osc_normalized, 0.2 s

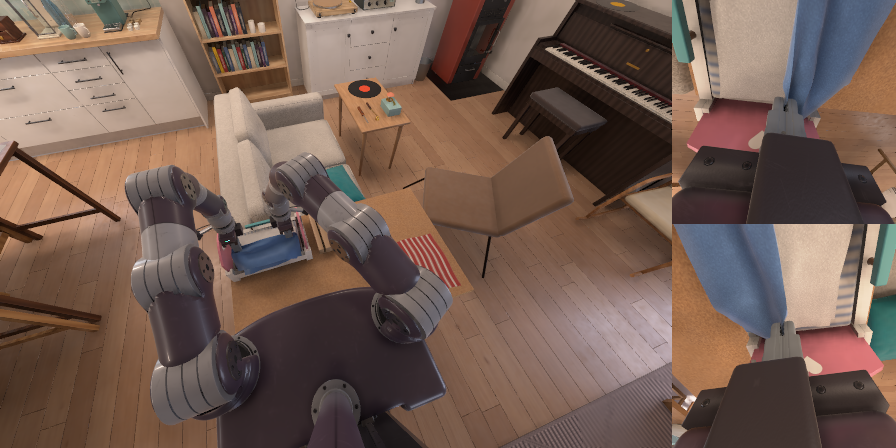R 484 25 132, -6 0 -100, 100 1 -6, 3. L 484 222 133, -12 5 -99, -99 -1 12, 3. Base. Camera 10 -19 924, 50 -16 -85, -30 -95 0

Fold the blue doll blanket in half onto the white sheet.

[0.054, 0.002, -0.022, -0.003, 0.006, 0.000, 0.95, 0.057, -0.001, -0.021, 0.000, 0.008, 0.000, 0.87, 0.000, 0.000, 0.000]
